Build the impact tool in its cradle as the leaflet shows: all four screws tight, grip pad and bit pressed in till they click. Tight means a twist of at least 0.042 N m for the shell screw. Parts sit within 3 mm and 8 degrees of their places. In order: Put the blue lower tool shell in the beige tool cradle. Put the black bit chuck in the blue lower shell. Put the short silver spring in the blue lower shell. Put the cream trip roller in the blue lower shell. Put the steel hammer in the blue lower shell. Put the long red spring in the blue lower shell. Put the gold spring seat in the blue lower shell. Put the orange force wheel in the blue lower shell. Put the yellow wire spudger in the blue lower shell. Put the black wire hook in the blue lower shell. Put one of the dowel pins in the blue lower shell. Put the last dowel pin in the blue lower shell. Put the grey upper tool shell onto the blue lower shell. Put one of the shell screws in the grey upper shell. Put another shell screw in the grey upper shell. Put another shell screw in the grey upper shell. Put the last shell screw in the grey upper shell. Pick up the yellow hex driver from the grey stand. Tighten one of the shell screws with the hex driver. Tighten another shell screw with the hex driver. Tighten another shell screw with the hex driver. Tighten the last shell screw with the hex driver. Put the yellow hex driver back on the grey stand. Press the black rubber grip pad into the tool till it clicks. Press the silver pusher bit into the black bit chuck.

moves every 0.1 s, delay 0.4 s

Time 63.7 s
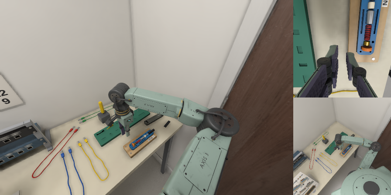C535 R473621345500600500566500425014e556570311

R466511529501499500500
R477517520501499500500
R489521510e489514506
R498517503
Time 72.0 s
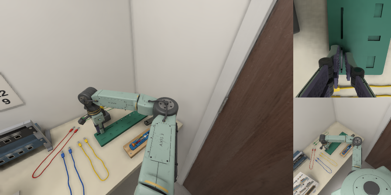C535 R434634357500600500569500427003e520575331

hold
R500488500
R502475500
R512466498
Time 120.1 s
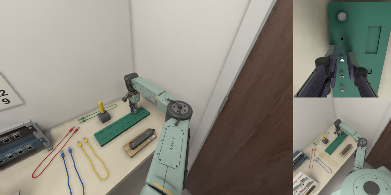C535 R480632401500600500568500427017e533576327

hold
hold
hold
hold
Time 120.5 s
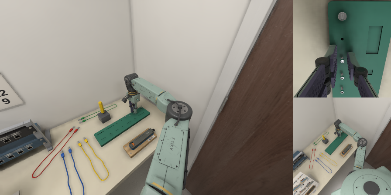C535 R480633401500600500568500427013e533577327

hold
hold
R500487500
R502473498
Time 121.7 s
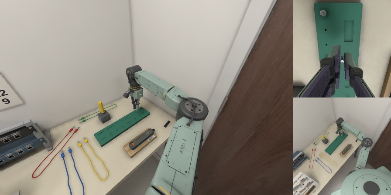C535 R487618390500600501568501427006e541569321

R530496455
R529498457499501500500
R523508466
R516518476
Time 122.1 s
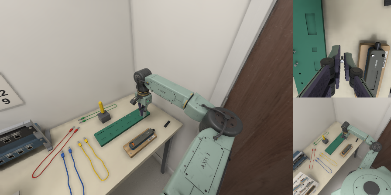C535 R501615369500600501566501425006e563569304

R508523487
R503521495
R500512500
R500505500
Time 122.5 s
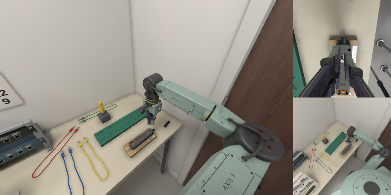C535 R510617355500600501566501425006e571570292

hold
hold
R500501500
R501503500501500501500
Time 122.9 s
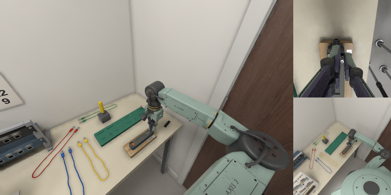C535 R511624353500600500566500425006e574574289

R501505500
R501506500501501501500
R500506500
R500506500
R500506500
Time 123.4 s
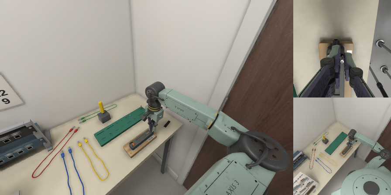C535 R512625353499600501566501425006e574574288

R501506500
R501504500
R500502500
hold
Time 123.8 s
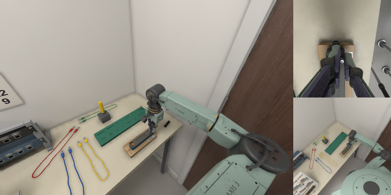C535 R512627353499600501565502424006e575576288

hold
R500500500500499500514
R500500500500500500505
R500500500500500500500
hold
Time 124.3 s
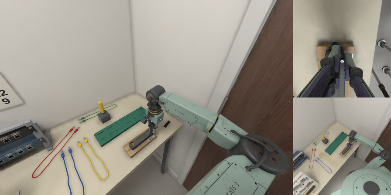C535 R512629353499600501565502424006e575577287

R500499500
R500490500
R499477501500500500506
R489473510
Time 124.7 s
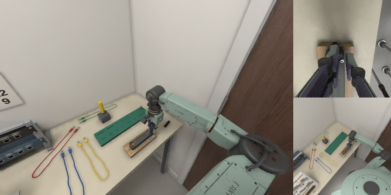C535 R512629353499600501565502424011e575577287

R476479523
R465491533499499500500
R461499538
R459504539500499499500
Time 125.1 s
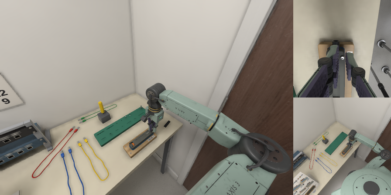C535 R511622354499600502565502424015e573573290

R459506539
R458505539501499500500
R459505539501498500500
R462508536
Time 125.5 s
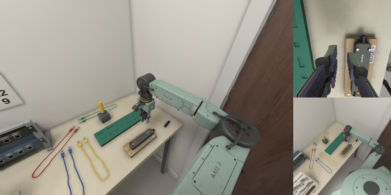C535 R499619365499600500566501425017e564570303

R465512533501499500500
R475518524
R488523512
R497519504501500500500
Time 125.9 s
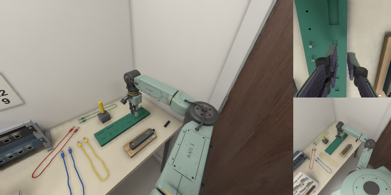C535 R480621384500600499568500426017e541571322

hold
hold
hold
R500506500
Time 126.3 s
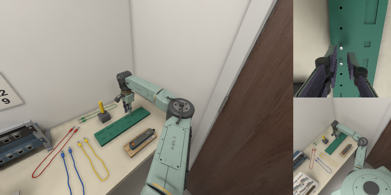C535 R471629392500600500568500427017e533574327

R500511500500500500483
R500510500
hold
hold
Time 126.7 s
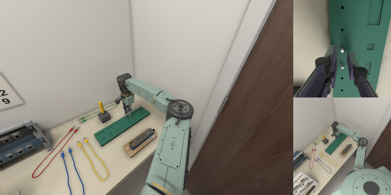C535 R471630392500600500568500427017e533575327

hold
hold
hold
hold
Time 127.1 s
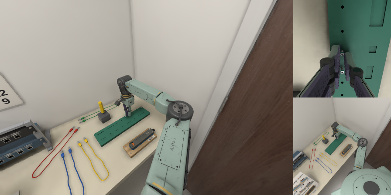C535 R471633392500600500568500427006e533576327

R500487500
R501475498500499500500
R503466488500493500500
R505466476500486500500
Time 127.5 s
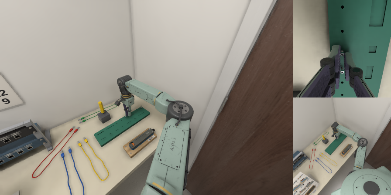C535 R471633392500600500568500427006e533576327

R508477463500480500500
R510489454499474500500
R512495449499471500500e532504481
R512496447498470500500
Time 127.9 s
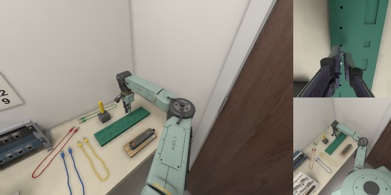C535 R472624390500600500571500430006e534572325

R512497449498471499500
R511497449499471499500e526494477
R511496450499472500500e525487474
R511496448498471500500e525492474
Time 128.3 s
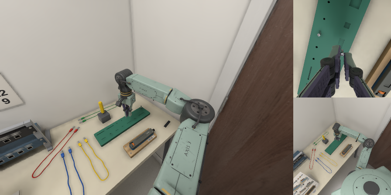C535 R475617372500600502591501459006e547569318

R511497449498471500500
R511500452499473500500
R509509462499478500500
R506518474499485500500
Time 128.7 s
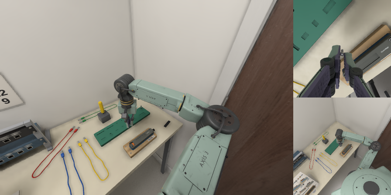C535 R480615351500600502600500499006e558567308

R502522486498492500500
R500520495499497500500
R500512499
hold
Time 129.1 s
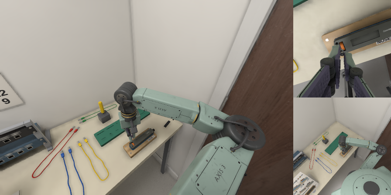C535 R484616332500600501593500536006e567570299

hold
hold
R500501500
R501504500
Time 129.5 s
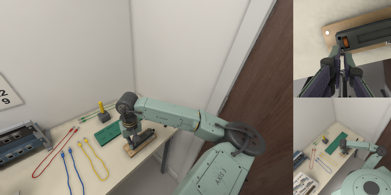C535 R484624328500600500590500543006e569575297

R501506500499500501500
R501506500
R500505500
R500505500
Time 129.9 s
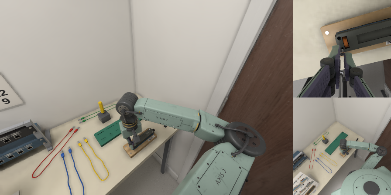C535 R485624328500600500590500543006e569575297

R500506500
R500506500
R500505500
hold
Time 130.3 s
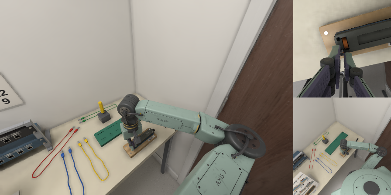C535 R485626328499600499590501543006e569577297

hold
hold
R500500500500500500514
R500500500500500500505
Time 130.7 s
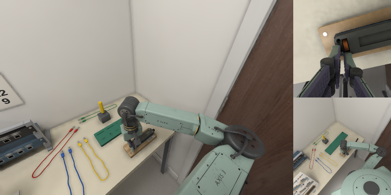C535 R485628328499600499590502543006e570578297

hold
hold
R500494501
R500483501
R497475507500504500506
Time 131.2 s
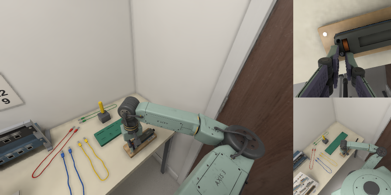C535 R485629328499600499590502543011e570578297

R492476521500514500500
R487483536500523500500
R483494544500527500500
R482502548500530499500
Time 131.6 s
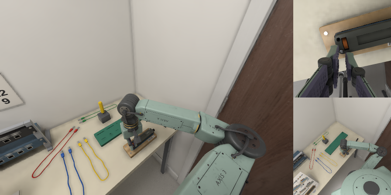C535 R484623329499600499591502541012e569575297

R482505549500531499500
R482505549501531500500
R483504549501531500500
R483504549501531500500
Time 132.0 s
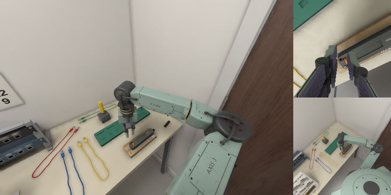C535 R479618344499600499599501510017e562570304

R482505550501531499500
R483507547501529499500
R484511543502527500500
R488517532502520500500
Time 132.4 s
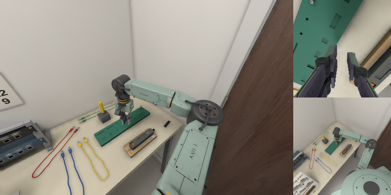C535 R472620365499600499594500465017e550567315

R494522518501511500500
R499519506501504500500
R500511501
hold
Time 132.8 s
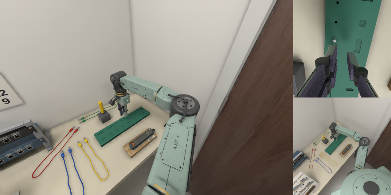C535 R465624383500600499573500431017e535567324

hold
hold
R501503500
R501506500
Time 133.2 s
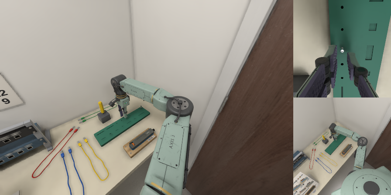C535 R464630386500600499568500427017e532571326

R500508501
R500507501
R500504500
hold
hold
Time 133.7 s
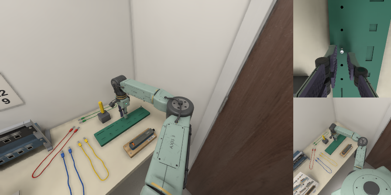C535 R465631386500600500568500427017e532572326

R500500500500500500483
hold
hold
hold
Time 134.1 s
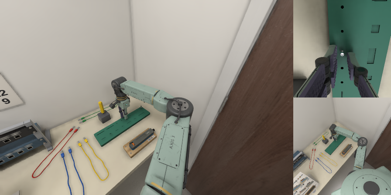C535 R465633386500600500568500427017e533572327

hold
hold
hold
hold
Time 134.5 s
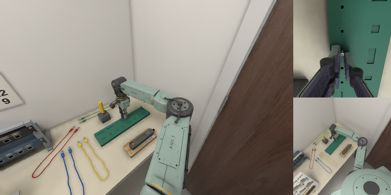C535 R465633386500600500568500427006e533572326

R500488500
R500475498
R503466489500502500500
R507466476500506500500
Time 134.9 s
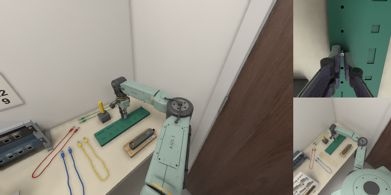C535 R465633386500600500568500427006e533572326

R511475463500509500500
R513488454499511500500
R514495450499512500500
R515495449499512500500
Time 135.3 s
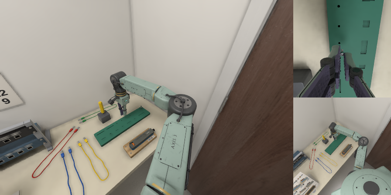C535 R465622383500600500567500425006e533568325

R515495449499512500500
R515495449498512500500
R514496450498512500500
R513498453499512500500
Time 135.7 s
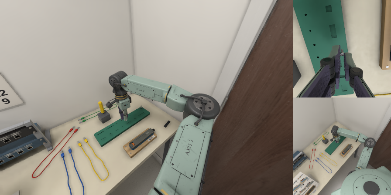C535 R471617364500600501554501416006e546562317

R510508462499510500500
R508518473499507500500
R504523486
R501520496499501500500
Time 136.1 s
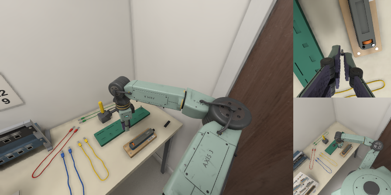C535 R476614343500600501539501408006e557558306

R500512499
hold
hold
hold
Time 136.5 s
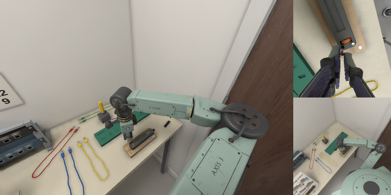C535 R479621333500600500531500405006e563559300

R500502500
R500504500
R499505500499500500500
R499506500
R500506500
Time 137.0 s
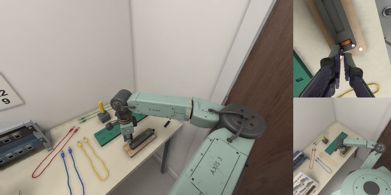C535 R479623333500600500531500405006e563560300

R500506500
R500505500
R500506500
R500505500
